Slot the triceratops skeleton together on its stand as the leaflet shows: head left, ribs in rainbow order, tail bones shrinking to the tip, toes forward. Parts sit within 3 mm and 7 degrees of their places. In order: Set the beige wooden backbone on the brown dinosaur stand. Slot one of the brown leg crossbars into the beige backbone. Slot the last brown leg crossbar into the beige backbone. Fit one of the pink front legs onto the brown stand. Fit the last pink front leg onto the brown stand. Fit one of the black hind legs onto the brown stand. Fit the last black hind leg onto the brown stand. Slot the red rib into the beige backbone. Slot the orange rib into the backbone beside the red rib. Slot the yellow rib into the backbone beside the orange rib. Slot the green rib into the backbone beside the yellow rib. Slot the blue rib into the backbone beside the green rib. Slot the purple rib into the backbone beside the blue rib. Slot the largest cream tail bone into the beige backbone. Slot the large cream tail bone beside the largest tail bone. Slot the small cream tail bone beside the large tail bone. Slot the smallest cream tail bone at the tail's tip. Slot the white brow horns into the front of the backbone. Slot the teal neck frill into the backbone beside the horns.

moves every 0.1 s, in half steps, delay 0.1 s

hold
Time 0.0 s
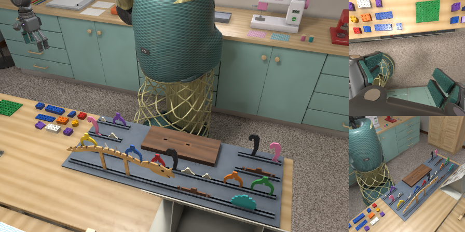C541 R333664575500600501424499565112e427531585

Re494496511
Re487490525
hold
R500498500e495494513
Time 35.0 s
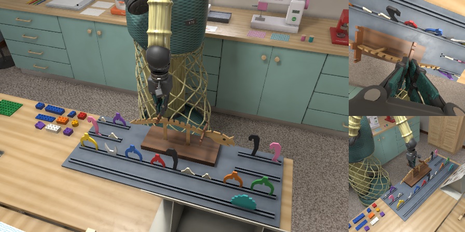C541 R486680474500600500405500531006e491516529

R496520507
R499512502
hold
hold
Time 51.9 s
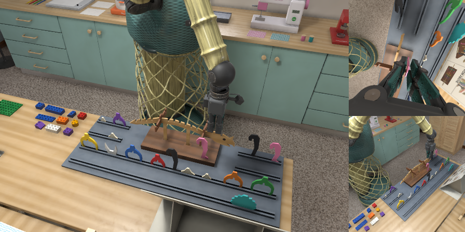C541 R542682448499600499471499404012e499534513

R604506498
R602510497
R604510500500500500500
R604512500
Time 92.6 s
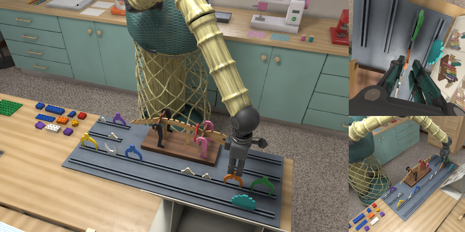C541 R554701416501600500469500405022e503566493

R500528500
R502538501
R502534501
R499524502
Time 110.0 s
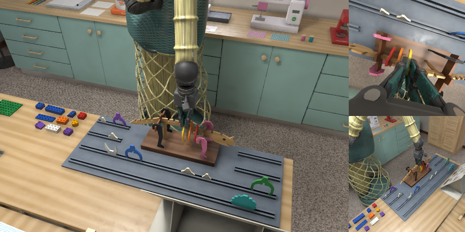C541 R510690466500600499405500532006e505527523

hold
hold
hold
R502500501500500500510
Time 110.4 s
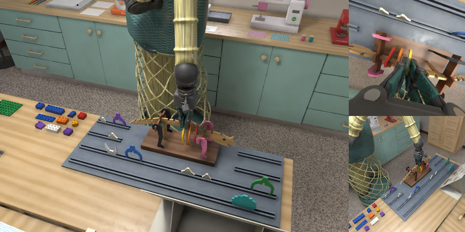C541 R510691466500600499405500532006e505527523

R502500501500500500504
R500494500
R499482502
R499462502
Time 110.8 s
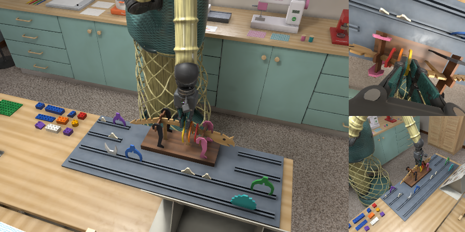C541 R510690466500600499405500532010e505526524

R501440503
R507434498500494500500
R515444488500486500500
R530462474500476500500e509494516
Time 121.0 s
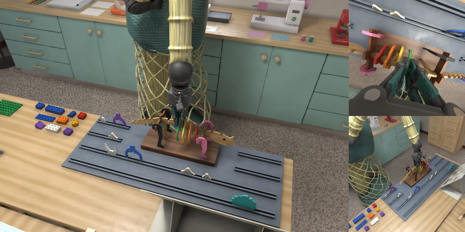C541 R505690468499600501405499531006e502526523

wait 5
R500500500500500500510
R500500500498500499504
R500494500
R500482500
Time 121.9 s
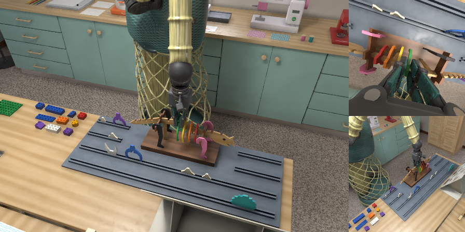C541 R504690468499600500405499531010e501525523

R500464500
R502444501
R496440499502496501500
R487452495502486501500
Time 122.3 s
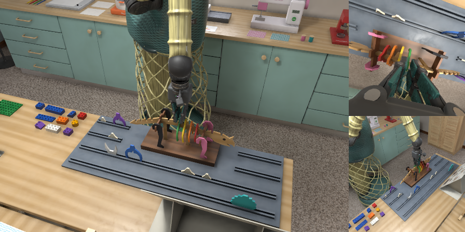C541 R505681467499600500405499531010e500519530

R477470488500476500500
R465488484500470500500
R458502481500466500500
R458508481500464500500
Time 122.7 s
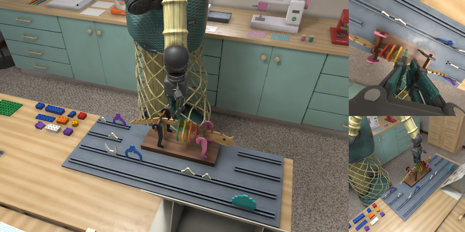C541 R500676465499600500401499516010e494517530

R459510484497464501500
R459510484497464501500
R459510484500464500500
R460512482500464500500
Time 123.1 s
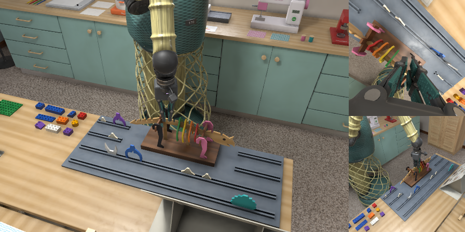C541 R490678461499600500401499486010e480518522

R460512482498464499512
R460512482498464499500
R459512484499464502500
R459514484499464502500
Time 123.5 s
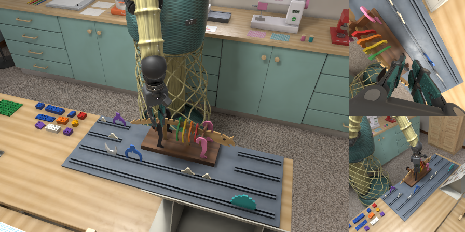C541 R482681458500600499407500462022e470519518

R461514485500464500500
R461514485498464499500
R459516484498464499500
R462516483500464500500
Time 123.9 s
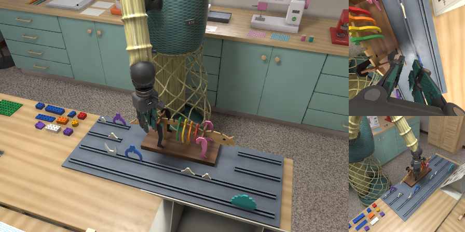C541 R473684454500600499421500438022e459522514

R463518483500464500500
R463520485499464502500
R463522485497466501500
R467524486498464499500
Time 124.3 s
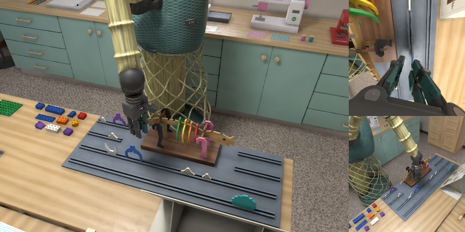C541 R463689450500600500444500417022e445528509

R472530488500466500500
R479538493500468500500
R489536494500476500500
R496524499500488500500
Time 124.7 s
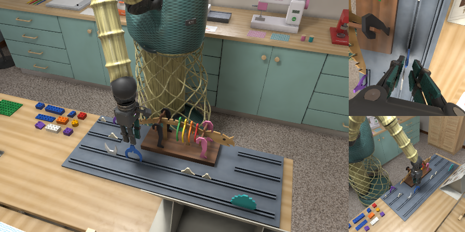C541 R458696448501600500466500406022e437535504

R500512500
R501506503
R502502501498500499500
hold
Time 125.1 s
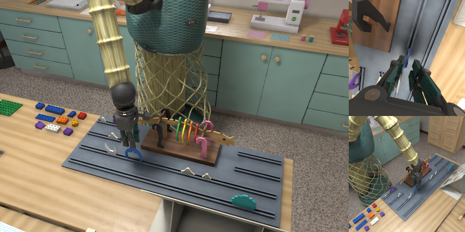C541 R458699448501600500469500405022e437536503

hold
hold
R501514503501498503500
R501528504
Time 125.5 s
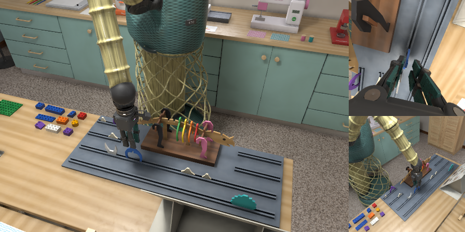C541 R458700448500600500469500405022e437537502

R501536503
R502536501499500502500
R501526503
R502514501
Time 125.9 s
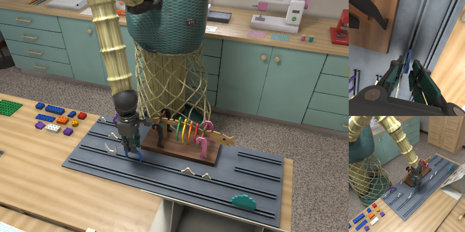C541 R458708448499600500470500405022e441542498

hold
hold
R500498500500500500478
hold
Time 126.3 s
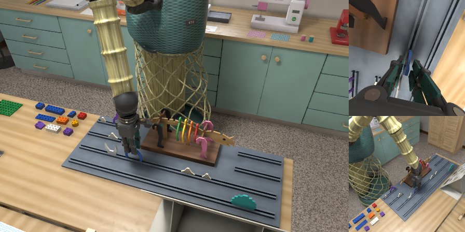C541 R458708448499600500470500405022e441542498

R502500501
hold
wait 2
R499490502
R499474502500502500500
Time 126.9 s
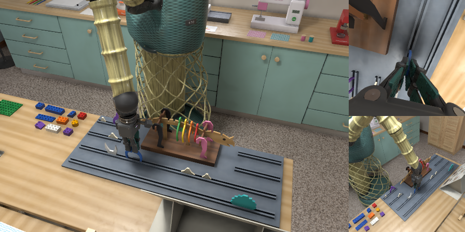C541 R458708448499600500470500405006e441542498

R499452502500510500500
R501436503500520500500
R503430503500528500500
R503430503502532501500
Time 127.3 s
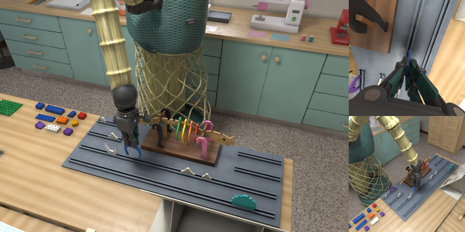C541 R458699448499600499462499407006e440535503

R504432501502536501500
R507432504500536500500
R512432508500536500500
R521434512502536501500
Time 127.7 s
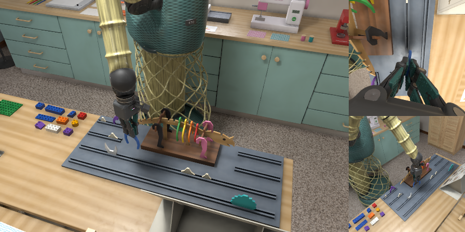C541 R459682449499600499437499422006e445522515

R531440515502536501500
R538448519502536501500
R545458524500538500500
R552464528500538500500
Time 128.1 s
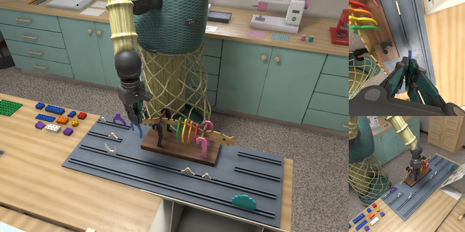C541 R464671452499600500420499440006e452516521

R555472530502536501500
R559480531503536499500
R561488531501536498500
R561490531500536500500
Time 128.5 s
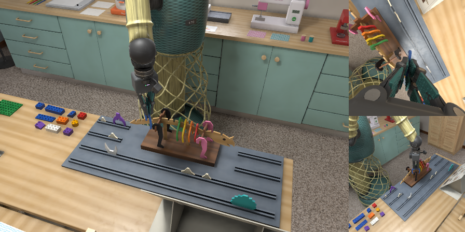C541 R478665459499600500405499468006e469510530

R561494531500536500500
R560502533500536500500
R557514530501536498500
R554526529501536498500
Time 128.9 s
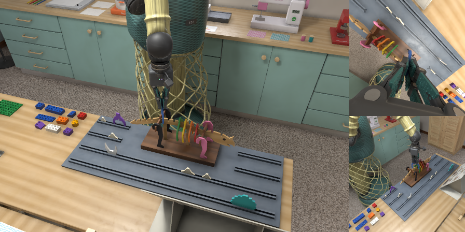C541 R491665466499600500400499495006e484509536

R539542522503536499500
R527556513500536500500
R514560507500532500500
R505554504500526500500
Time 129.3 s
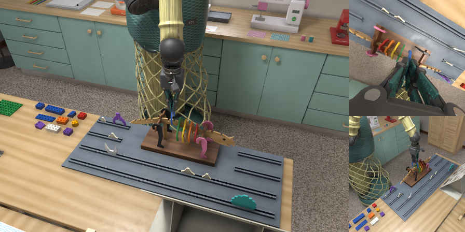C541 R498673469499600501402499519006e493514533

R501538503501516498500
R500522500
R500508500
R500504500
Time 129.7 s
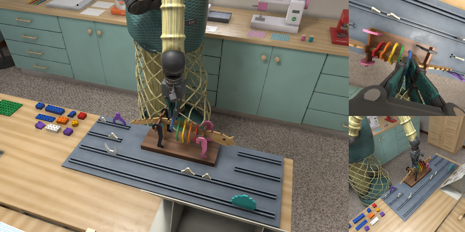C541 R499682470500600501405499531006e496519528

hold
hold
hold
hold
hold
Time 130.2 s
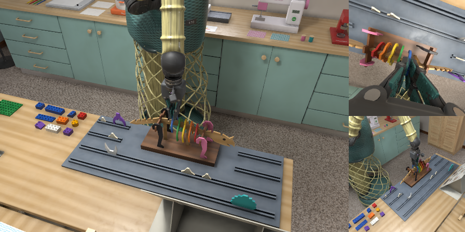C541 R499682470500600501405499531006e496519527

R501500503497500501500
R502504501
R502506501499500502500
R500508500499500502500
R500510500
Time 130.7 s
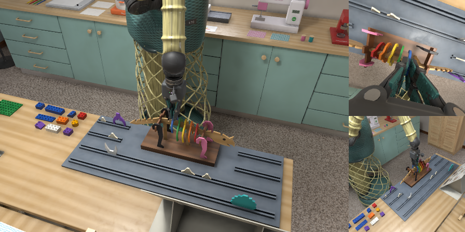C541 R499683470499600500405499531006e498520527

R500510500
R500508500
R500508500
R500508500
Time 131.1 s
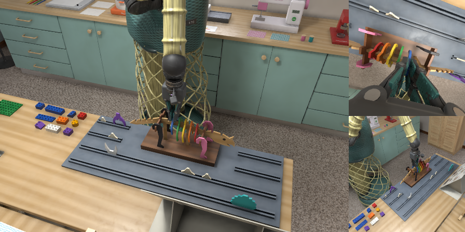C541 R499685470498600500405499531006e498521526

R502510501
R502510501
R499510502
R499508502
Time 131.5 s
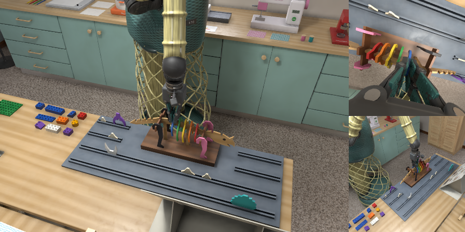C541 R499688470498600500405499531006e498523524

R500508500
R500506500
hold
hold
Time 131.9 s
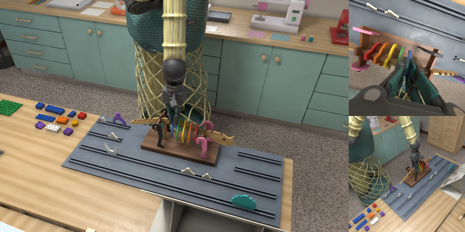C541 R499689470498600500405499531006e498523523

hold
R500500500500500500510
R500500500500500500504
R500494500
R500482500
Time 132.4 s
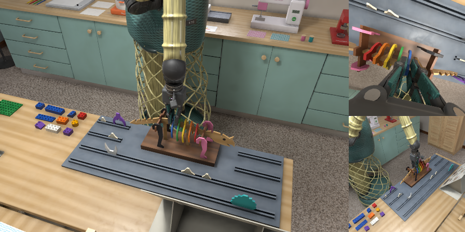C541 R499689470498600500405499531010e498523523

R502464501
R501444503
R494438504500496500500
R485448507500488500500
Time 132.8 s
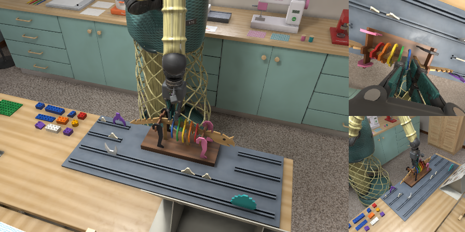C541 R499682470499600499405499531010e498519528

R472470514500478500500
R457490519500470500500
R447504524500466500500
R444510527500464500500
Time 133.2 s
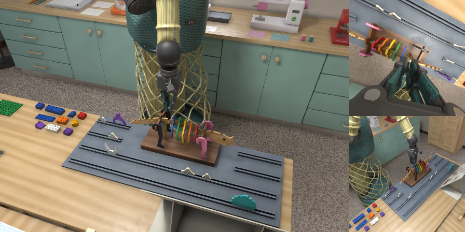C541 R492675473499600499401499513010e486512533

R444512527500462500500
R445514526500462500500
R445516526500464500500
R447518526499464502500
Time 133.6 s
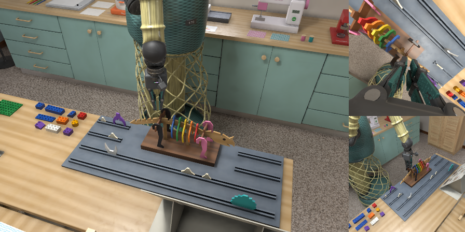C541 R479678479500600499401500485010e471511529

R447518526499464502512
R447518526500464500500
R447518526502464501500
R445518526499464502500
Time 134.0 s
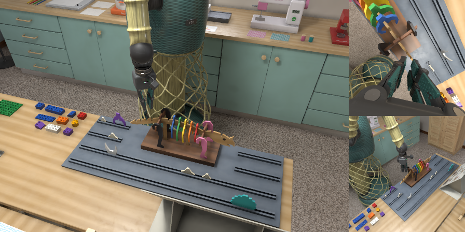C541 R468682485500600499409500459022e459512527

R449520527499464502500
R449520527500464500500
R447520526500464500500
R445522524499464502500
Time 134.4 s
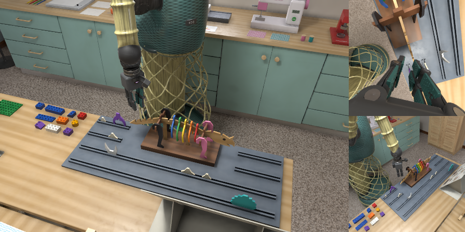C541 R456686490501600499424500435022e447514525

R447522524499464502500
R451522526500464500500
R449526527500464500500
R449530525499464502500
